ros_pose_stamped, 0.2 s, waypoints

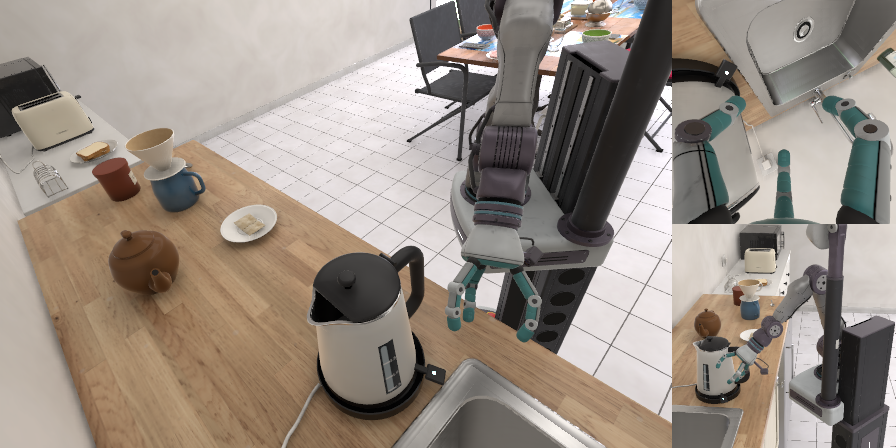R 194 388 164, 24 68 -70, -11 73 67, 83, tips 0 -48 123, 42 24 123, -42 24 123. Camera 315 677 597, 12 -76 -64, -99 -4 -14
pose: {position: {x: 0.1939, y: 0.3879, z: 0.1643}, orientation: {x: -0.008, y: 0.922, z: 0.365, w: 0.131}}
gripper: {position: 0.0831}
thumb: {thumb_x: 0.0000, thumb_y: -0.0482, thumb_z: 0.1231}
index: {index_x: 0.0418, index_y: 0.0241, index_z: 0.1229}
middle: {middle_x: -0.0418, middle_y: 0.0241, middle_z: 0.1233}

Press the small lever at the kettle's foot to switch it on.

pose: {position: {x: 0.1843, y: 0.3818, z: 0.1780}, orientation: {x: -0.016, y: 0.922, z: 0.366, w: 0.128}}
gripper: {position: 0.0829}
thumb: {thumb_x: 0.0000, thumb_y: -0.0480, thumb_z: 0.1232}
index: {index_x: 0.0418, index_y: 0.0240, index_z: 0.1229}
middle: {middle_x: -0.0418, middle_y: 0.0242, middle_z: 0.1235}
